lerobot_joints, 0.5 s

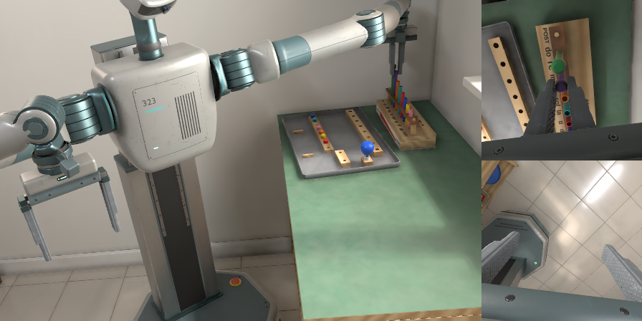R joints 101 69 -77 132 -71 105 -114, 413 -344 288, 0 0 -100, 0 -100 0, 128. L joints 107 69 77 52 83 91 26, 41 953 203, 0 0 -100, 54 84 0, 18. Torso joints 672. Base. Camera 1252 -414 833, -78 42 -48, 52 84 -12
{"right_j1.pos": 101.3, "right_j2.pos": 68.5, "right_j3.pos": -76.7, "right_j4.pos": 131.6, "right_j5.pos": -70.6, "right_j6.pos": 104.8, "right_j7.pos": -113.9, "right_grip.pos": 100, "left_j1.pos": 107.4, "left_j2.pos": 68.5, "left_j3.pos": 77.2, "left_j4.pos": 52.5, "left_j5.pos": 82.8, "left_j6.pos": 91.2, "left_j7.pos": 25.8, "left_grip.pos": 14, "t1.pos": 671.8, "forward.pos": 0.0, "left.pos": 0.0, "turn_left.pos": 0.0}

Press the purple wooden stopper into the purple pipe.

{"right_j1.pos": 101.3, "right_j2.pos": 68.6, "right_j3.pos": -76.7, "right_j4.pos": 131.5, "right_j5.pos": -70.6, "right_j6.pos": 104.8, "right_j7.pos": -113.9, "right_grip.pos": 100, "left_j1.pos": 107.3, "left_j2.pos": 68.8, "left_j3.pos": 74.4, "left_j4.pos": 51.9, "left_j5.pos": 84.6, "left_j6.pos": 93.4, "left_j7.pos": 25.4, "left_grip.pos": 25, "t1.pos": 671.7, "forward.pos": -0.2, "left.pos": 0.1, "turn_left.pos": 0.0}
